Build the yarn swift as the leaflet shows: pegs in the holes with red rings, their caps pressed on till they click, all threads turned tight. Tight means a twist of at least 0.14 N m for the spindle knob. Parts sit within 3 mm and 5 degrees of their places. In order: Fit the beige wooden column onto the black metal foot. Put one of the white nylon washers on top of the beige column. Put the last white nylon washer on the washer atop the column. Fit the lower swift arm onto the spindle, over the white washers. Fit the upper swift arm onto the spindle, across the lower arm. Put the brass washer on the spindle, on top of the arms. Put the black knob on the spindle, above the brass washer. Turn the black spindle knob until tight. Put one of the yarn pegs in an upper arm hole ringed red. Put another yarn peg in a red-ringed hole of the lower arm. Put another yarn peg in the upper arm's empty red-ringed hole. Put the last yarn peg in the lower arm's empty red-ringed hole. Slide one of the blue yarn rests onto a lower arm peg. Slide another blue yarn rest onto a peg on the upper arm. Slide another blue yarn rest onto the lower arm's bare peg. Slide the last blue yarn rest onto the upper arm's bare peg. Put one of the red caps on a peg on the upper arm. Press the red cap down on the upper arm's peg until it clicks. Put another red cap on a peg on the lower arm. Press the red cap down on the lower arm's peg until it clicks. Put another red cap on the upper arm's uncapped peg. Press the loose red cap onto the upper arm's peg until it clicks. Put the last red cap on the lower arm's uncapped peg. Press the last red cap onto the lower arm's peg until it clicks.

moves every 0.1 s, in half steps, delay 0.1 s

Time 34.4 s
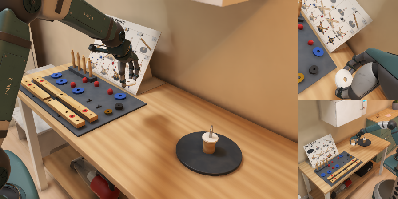C530 R485619494500600501549499587043t515516624i524574625m507574625e435530396

R585452439500518500500
R587458439500518498500
R587464439500520500500
R589468435498520500500
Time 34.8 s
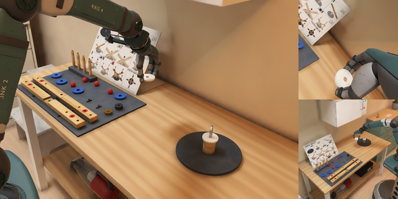C530 R502609482500600501560500580043t515516624i524574625m507574625e437528389

R591474435500520500500
R591480433500520498500
R591488433500520500500
R593496433500520500500
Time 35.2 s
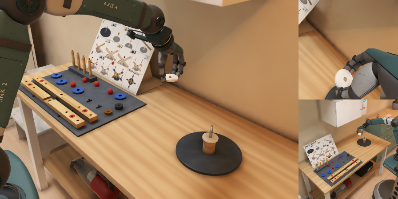C530 R520604468500600500572500570043t515516624i524574625m507574625e441528386

R593500433500520500500
R591504433500518498500
R589514433500518498500
R581528440500516500500
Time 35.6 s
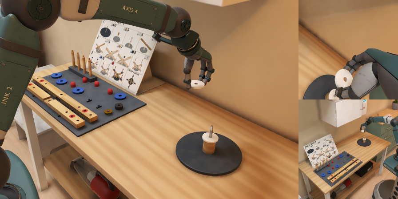C530 R540603455500600500581500558043t515516624i524574625m507574625e449530384

R552558461500510500500
R523582481
R506584494
R502568496
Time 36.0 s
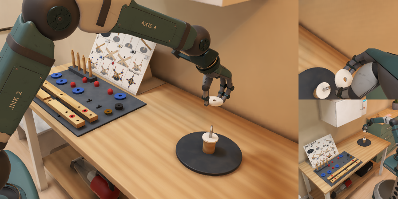C530 R551615446500600500586500551043t515516624i524574625m507574625e457534385

R500540498
hold
R498502500500500500500
hold
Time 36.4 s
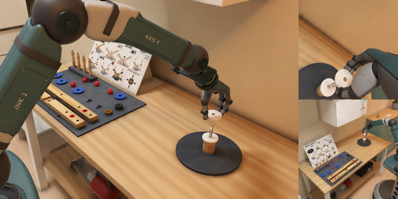C530 R551624446500600500586500551043t515516624i524574625m507574625e459536386

R500502500
R500518500
R500534502
R502538502
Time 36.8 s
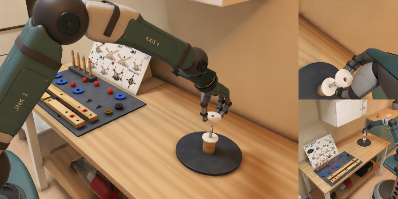C530 R551627446500600500586500551043t515516624i524574625m507574625e459536387

R500532502
R500524500
R500518500
R500514500500500498500
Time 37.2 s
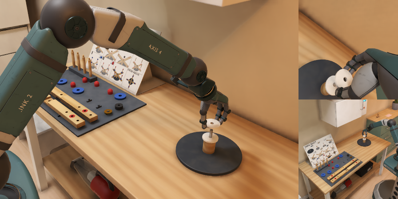C530 R551633446500600500586500551043t515516624i524574625m507574625e462539388

R500514500
R500514500
R500514500500500500500
R500514500
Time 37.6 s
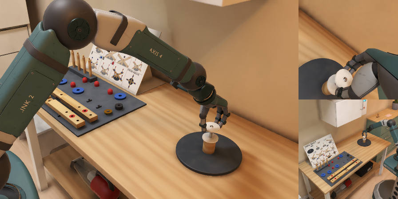C530 R551637446500600500586499551043t515516624i524574625m507574625e463539389

R500514500
hold
hold
R500500500
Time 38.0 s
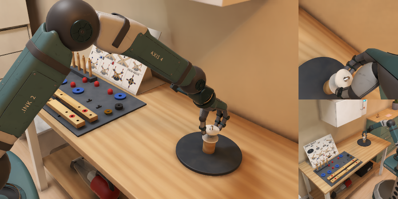C530 R551639446500600500586500551043t515516624i524574625m507574625e464540389

hold
R500502500
R500514500
R500528500
R500530500
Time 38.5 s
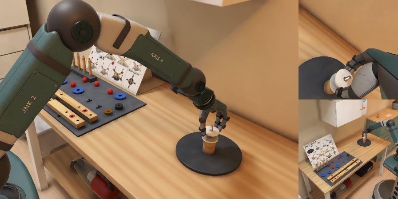C530 R551641447501600500586499551043t515516624i524574625m507574625e464541390

R500524498
R498514498
hold
hold
